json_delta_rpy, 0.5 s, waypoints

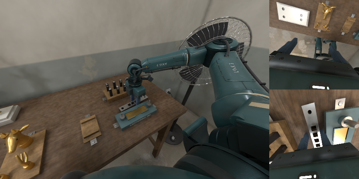R 425 -241 815, 0 0 -100, -100 -8 0, 39. L 309 280 1091, 0 0 -100, 0 -100 0, 110. Base. Head -31 38. Camera 103 -45 1197, 68 -41 -62, -51 -86 0

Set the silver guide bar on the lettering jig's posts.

{"right": {"position": {"x": 0.2, "y": 4.1, "z": 0.0}, "rotation": {"roll": 0.3, "pitch": -0.2, "yaw": -0.2}}, "left": {"position": {"x": 0.1, "y": 0.1, "z": -0.1}}, "base": {"forward": -0.1, "left": -0.1, "turn_left": 0.0}}
